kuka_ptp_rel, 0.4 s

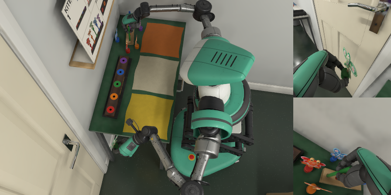R joints 73 80 -51 100 70 -64 26, 578 -434 879, 0 -1 -100, 99 -11 0, 2, tips 15 36 124, 24 52 125, 6 55 125, -10 40 58, -21 41 53. L joints 92 84 -83 139 34 -84 141, 516 304 883, 58 -22 -78, -37 -93 -1, 11, tips 15 -29 124, 15 -65 125, 6 -45 62, -10 -43 56, -22 -42 51. Torso joints 146. Base. Camera 278 706 2293, 8 -44 -89, -99 -14 -2

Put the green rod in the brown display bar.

R: PTP_REL {A1 1.55, A2 -0.63, A3 1.29, A4 -0.61, A5 0.94, A6 -2.66, A7 -0.92}
R: GRIP(0.0)
R: SET_thumb({thumb_x -1.1, thumb_y 0.9, thumb_z -0.7})
R: SET_ring({ring_x -0.4, ring_y 0.9, ring_z -1.2})
R: SET_little({little_x -0.5, little_y 1.2, little_z -0.9})
L: GRIP(0.0)
